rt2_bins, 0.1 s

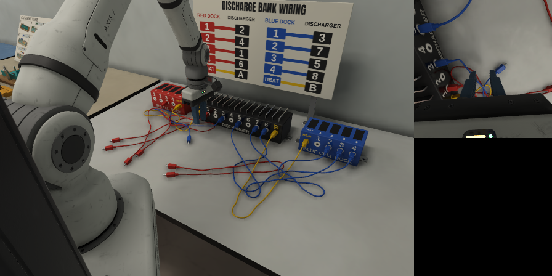R 521 -303 838, 0 0 -100, -61 79 1, 26. Base. Camera -309 -173 1316, 82 -15 -56, -21 -98 -4

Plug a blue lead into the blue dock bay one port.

0 126 134 127 128 129 89 195 128 128 128
